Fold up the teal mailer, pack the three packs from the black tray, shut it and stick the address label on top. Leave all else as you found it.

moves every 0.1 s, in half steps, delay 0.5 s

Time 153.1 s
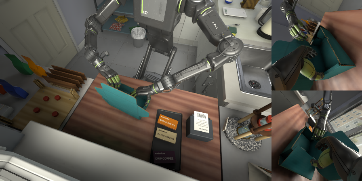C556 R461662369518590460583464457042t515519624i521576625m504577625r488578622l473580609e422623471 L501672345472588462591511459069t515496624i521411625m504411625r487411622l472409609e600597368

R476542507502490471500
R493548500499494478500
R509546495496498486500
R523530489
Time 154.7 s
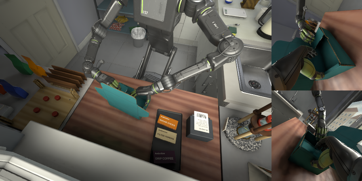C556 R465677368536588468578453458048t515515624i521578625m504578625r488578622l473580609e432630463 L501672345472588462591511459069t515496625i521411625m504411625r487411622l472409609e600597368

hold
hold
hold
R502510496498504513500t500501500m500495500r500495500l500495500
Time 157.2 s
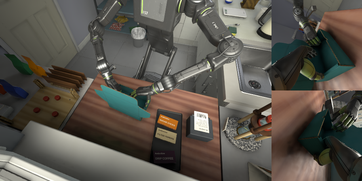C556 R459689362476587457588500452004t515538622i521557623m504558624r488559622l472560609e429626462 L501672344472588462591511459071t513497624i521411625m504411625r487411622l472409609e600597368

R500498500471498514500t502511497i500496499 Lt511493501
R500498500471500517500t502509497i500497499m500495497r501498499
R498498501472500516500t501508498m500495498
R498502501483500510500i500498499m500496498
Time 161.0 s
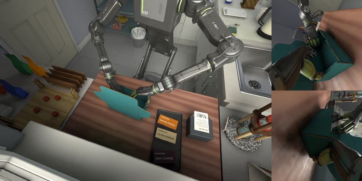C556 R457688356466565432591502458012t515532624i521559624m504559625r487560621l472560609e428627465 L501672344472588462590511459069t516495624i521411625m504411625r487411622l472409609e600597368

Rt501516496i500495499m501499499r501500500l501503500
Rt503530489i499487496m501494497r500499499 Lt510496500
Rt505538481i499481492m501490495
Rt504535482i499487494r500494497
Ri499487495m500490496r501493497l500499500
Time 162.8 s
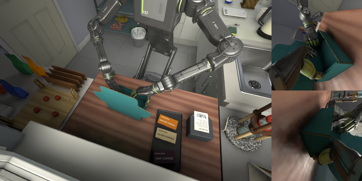C556 R457688355467565432591502458005t515535624i521556623m504555624r488555621l473557609e428624462 L501672344472588462590511459069t514495625i521411625m504411625r487411622l472409609e600598368

hold
Rt501506499i499500500m500499500r500499500
Rt500501500i500501500m500500501r500501500
Rt500498500i500502500m500502500r500502500l500502500
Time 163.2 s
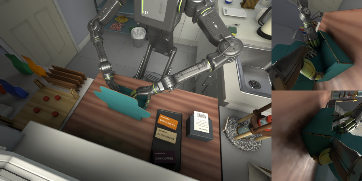C556 R457688355467566432591502458006t514535624i521555623m504555624r488555622l473557609e428624462 L501672344471588462590511459069t514496624i521411625m504411625r487411622l472409609e600598368

Rt500497499i501505500m500505499r500505500l500505500
Rt501491500i500512501m500513500r500510500l499514500
Rt502477500i500524502m500522501r500523500l499520501
Rl499518501 Lt509496501
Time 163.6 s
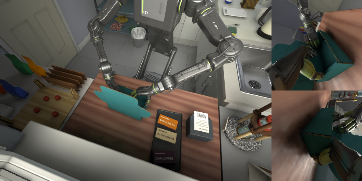C556 R457689355467566432591502458007t513534624i520556623m504555625r488555622l473557609e428624462 L501672344471588462590511459069t514496624i521411625m504411625r487411622l472409609e600598368

Rt501488500i500513501m500514500l501514499
Rm500507500r500507500l501508499
Ri500502500
Rr500503500
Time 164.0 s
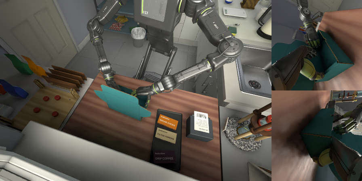C556 R457689355468567432591501459032t514522624i521570625m504569625r488568622l472571610e427623461 L501672344472588462590511459069t515495624i521411625m504411625r487411622l472409609e600598368

hold
R495516503
R495508503 Lt509497500
R495500503
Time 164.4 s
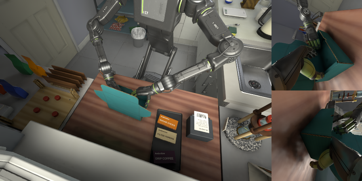C556 R457689355468567432591501459058t515510624i521582626m504583625r488582622l472585610e427623461 L501672344472588462590511459069t514495625i521411625m504411625r487411622l472409609e600598368

R495494503
R498486504497500499500
R500478507504500495500
R504470511511500491500 Lt508497501
R507470512516502491500
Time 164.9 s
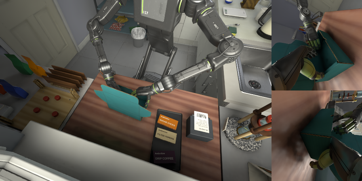C556 R457689355468566432591502459058t515510624i521583625m504583625r488584622l472586610e427623462 L501672344472588462590511459069t515495624i521411625m504411625r487411622l472409609e600597368

R508476509512500493500 Lt508497501
hold
hold
hold
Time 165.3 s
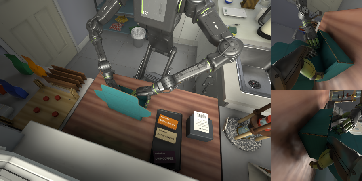C556 R457685357470570435591501459058t515510624i521583625m504583625r488584622l472586610e425621463 L501672344472588462591511459069t515495624i521411625m504411625r487411622l472409609e600597368

hold
hold
R503478510506502494500
R506456518515502489500 Lt507498500
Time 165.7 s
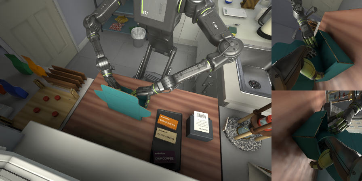C556 R458682358472574439591500459058t515510624i521583625m504583625r488584622l472586610e423618462 L501672344472588462591511459069t515495625i521411625m504411625r487411622l472409609e600597368

R509438520520502486500
R517436520522502482500
R530456503517502478500
R541484487510500478500
R535506484505498485500
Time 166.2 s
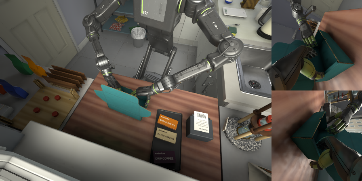C556 R459676360475580445591498458058t515510624i521583625m504583625r488584622l472586610e421615463 L501672344472588462591511459069t515495624i521411625m504411625r487411622l472409609e600597368

R520518491502500492500
R508520498
R503518501
R499518503
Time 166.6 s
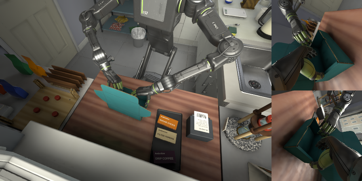C556 R465669361486588454589491456058t515510624i521583625m504583625r488584622l472586610e421611460 L501672344472588462591511459069t514495624i521411625m504411625r487411622l472409609e600597368

R498522501
R498518501t503502501 Lt508498501
Rt504503501
Rt505503501
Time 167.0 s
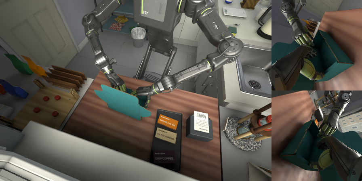C556 R468672360489588454589488456059t513509624i521583625m504583625r488584622l472586610e423614458 L501672344472588462590511459069t514495624i521411625m504411625r487411622l472409609e600597368

Rt506503501
R498514501 L501506506
R498496501t507503501 L500488504503498501500
R497476506 L500470504503492501500
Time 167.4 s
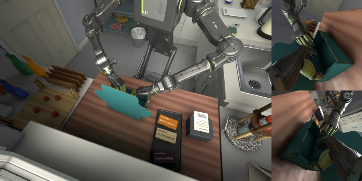C556 R468673360488588454589489456059t512509624i521583625m504583625r488584622l472586610e424614458 L501672344472588462590511459069t514496624i521411625m504411625r487411622l472409609e600598368

R490462527501506495500t506503500 L515458503504484500500e511450496
R480458553506514494500t500501500 L538458501507476496500t498500500e527452503
R470470576509520495500t497499500 L553472499508470493500t494502500e539476512
R466484585510524494500t496498500 L560488495509468492500t494502499
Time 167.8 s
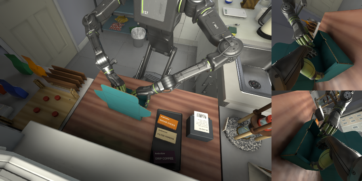C556 R468673359488589455589489456058t514510625i521583625m504583625r488584622l472586610e424614458 L501671344472588462591511459069t517495625i521411625m504411625r487411622l472409609e600597368

R463492587513526495500 L562494491509466492500
R460494586515526494500 L561496490509466492500
R460494586513528495500 L555496486508466493500
R460492586513528495500 L547496486509466495500
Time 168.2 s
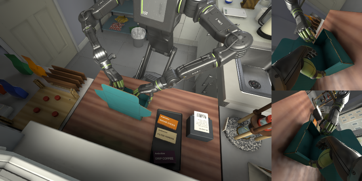C556 R462666371487591461583489445057t517511625i521583625m504583625r488584622l472586610e416609467 L510664343483591462597509479068t517495625i521411625m504411625r487411622l472409609e606588369

R460492586513526495500 L534498487510466497500
R460492586513526495500 L523498484511466498500
R462494585515526494500 L516500484510466501500
R461494581513526495500e493468571 L510502482509466504500
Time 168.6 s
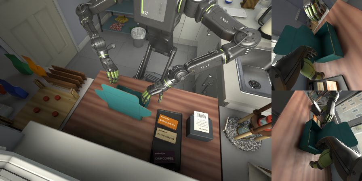C556 R453664390483595473569492428057t515510625i521583625m504583625r488584622l472586610e409607484 L523663340497594466600505505069t515496624i521411625m504411625r487411622l472409609e616590374

R467496570511522496500 L503504482509466504500
R476494554508516498500 L498502480509466504500
R487496529505508497500 L496502481510466506500
R496498509502504499500 L493502481509466507500
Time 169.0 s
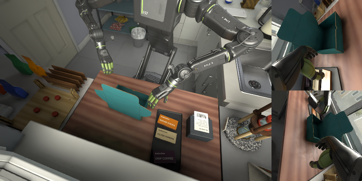C556 R446663407483597484555496417058t515510625i521583625m504583625r488584622l472586610e407603502 L528663337504596472596504528069t515496624i521411625m504411625r487411622l472409609e618591375

L491504480509466507500
L491504480509466507500e477504488
L492504482509468507500e475508489
L491502480509466507500e476512491
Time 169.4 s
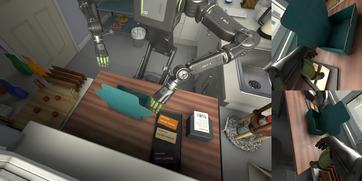C556 R440662419485599492544500410058t515510625i521583625m504583625r488584622l472586610e406598512 L528665333507598483584504555069t515496624i521411625m504411625r487411622l472409609e616593374

L489504481509466507500e473512490
L489504481509466507500
L491504480509466507500
L492504482509470507500
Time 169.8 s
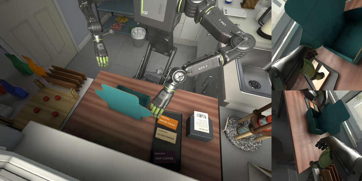C556 R440663419484598492543500410058t515510625i521583625m504583625r488584622l472586610e406598512 L526666329505599490569504572069t515496624i521411625m504411625r487411622l472409609e611595372

L494500490505482504500
hold
L501498502
hold
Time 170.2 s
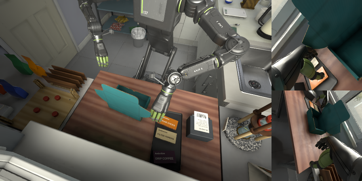C556 R440663419484598492544500410058t515510625i521583625m504583625r488584622l472586610e406598512 L523667324501600498545501589069t515496624i521411625m504411625r487411622l472409609e605598370

L501498502
hold
hold
L503496501
hold
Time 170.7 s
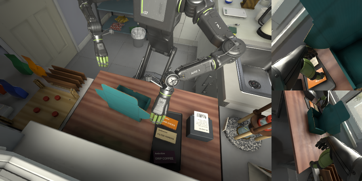C556 R440663419484598492544500410058t515510625i521583625m504583625r488584622l472586610e406598512 L523668323500600500541500591069t515496624i521411625m504411625r487411622l472409609e604599370

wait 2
B503503501
B511512502
B522524504
B531533506
B534537507
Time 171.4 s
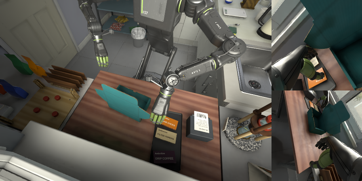C556 R440663419484598492544500410058t515510625i521583625m504583625r488584622l472586610e406598512 L523667323500600500541500591069t515496624i521411625m504411625r487411622l472409609e604599370

B532536507
B526528505
B515516503
hold
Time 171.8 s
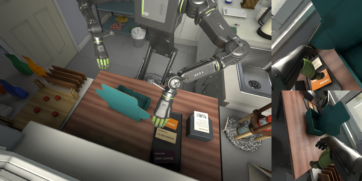C556 R444662407484598491545499410058t515510625i521583625m504583625r488584622l472586610e409598498 L528666312500600499540501592069t515496624i521411625m504411625r487411622l472409609e608599359

hold
hold
hold
hold
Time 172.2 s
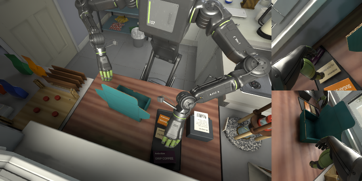C556 R450663387484598493546501411058t515510625i521583625m504583625r488584622l472586610e413598481 L536668293500600501538500592069t515496624i521411625m504411625r487411622l472409609e615599344

hold
hold
hold
hold
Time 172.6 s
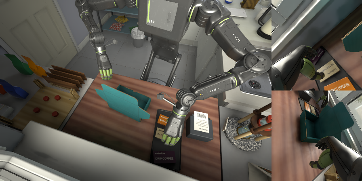C556 R449662390485598491546499411058t515510625i521583625m504583625r488584622l472586610e413598481 L535666296500600499538501592069t515496624i521411625m504411625r487411622l472409609e615599344

hold
L503518505500498500500
L508542510500494500500
L512558514500492500500
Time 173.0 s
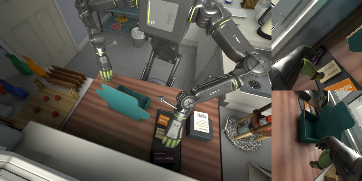C556 R450663389484598492546500411058t515510625i521583625m504583625r488584622l472586610e413598481 L535667295500600500538500592069t515496624i521411625m504411625r487411622l472409609e615599344

L513562516500490500500
L510558515500492500500
L506550511500494500500
L503540505
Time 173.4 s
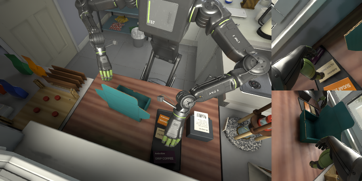C556 R449663389485598492546500411058t515510625i521583625m504583625r488584622l472586610e413598481 L536672296500600500536500593069t515496624i521411625m504411625r487411622l472409609e614601345

L501530502
L503516501e492502498
hold
hold
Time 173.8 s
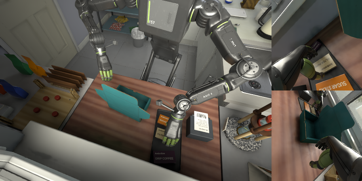C556 R450663389484598492546500411058t515510625i521583625m504583625r488584622l472586610e413598481 L538685298500600500531500595069t515496624i521411625m504411625r487411622l472409609e613607346

hold
Lt500494500i500505500m500505500r500504500l500506501
hold
Lt500494500i500505500m500505500r500505500l500505500
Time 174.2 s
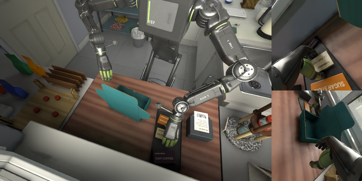C556 R449663389484598492546500411058t515510625i521583625m504583625r488584622l472586610e413598481 L538689298500600500531500595069t515496624i521411625m504411625r487411622l472409609e612609346

Lt500495500i500505500m500505500r500505500l500504500
Lt500495500i500505500m500505500r500505500l500504500
Lt499500500i500505500m500505500r500505500l500504500
Lt500496500i500501500m500500499r500505500l500503500
Lt500490500i500502500m500500499
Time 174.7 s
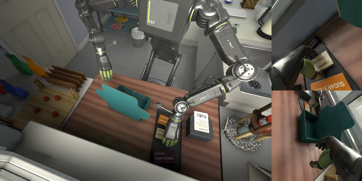C556 R449663389485598492546500411058t515510625i521583625m504583625r488584622l472586610e413598481 L538689299500600500531500595058t515490624i521417625m504417626r487416622l473416609e612609346

Lt501484499i500504500m500501500r500501500
Lm500503500
L500484500t500486498i500507499m500505499l500502500
L500462500i500508499
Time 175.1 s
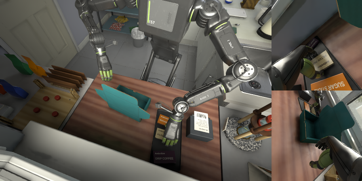C556 R449663389485598492546500411058t515510625i521583625m504583625r488584622l472586610e413598481 L538689299500600500531500595055t515490624i521420626m504420625r487421622l473420609e612609346

L500436500r501503499
L502420504t499487499
L502414517500502500500
L506420540500504500500
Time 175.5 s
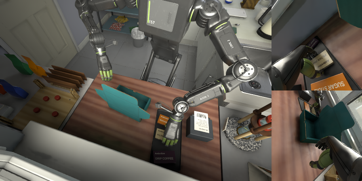C556 R449663389485598492546500411058t515510625i521583625m504583625r488584622l472586610e413598481 L538688299500600500531500595053t516487624i521419626m504419625r487419622l473421609e612608346

L509442566500508500500
L511468590500512500500e535480513
L495488599501512502500
L466494596503510501500
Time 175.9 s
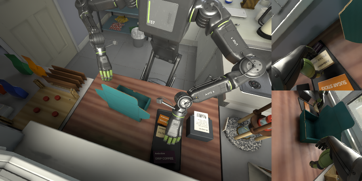C556 R449663389485598492546500411058t515510625i521583625m504583625r488584622l472586610e413598481 L538673300500600500531500595053t516487624i521420625m504420625r488420622l473423609e616602346

L438498582502508499500
L416498562
L405498552500504500500e407528471
L403498549500504500500e400524475
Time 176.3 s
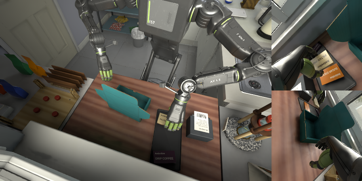C556 R450662389484598492546500411058t515510625i521583625m504583625r488584622l472586610e413598481 L539664317500600499538501593053t516487625i521420625m504420625r488420622l473423609e623598348

L405498548500504500500e397524483
L406498549e398524492
L407498547500504500500e397520500
L407498547e396518507
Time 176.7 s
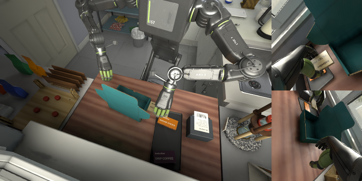C556 R449663389485598492546500411058t515510625i521583625m504583625r488584622l472586610e413598481 L522664332500600500542500591053t516487625i521420625m504420625r488420622l473423609e608604343

L412508544501504502500e405518514
L424526537e420522521
L451550527e446532525
L480572513e476536522
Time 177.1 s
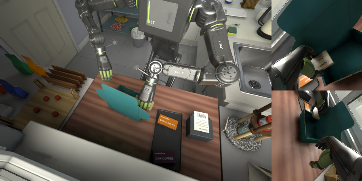C556 R449662389484598492546500411058t515510625i521583625m504583625r488584622l472586610e413598481 L501664342500600500544500590053t516487625i521420625m504420625r488420622l473423609e586609341

L499578503
L504570500
L504556503m500504500r500501500
L504538503
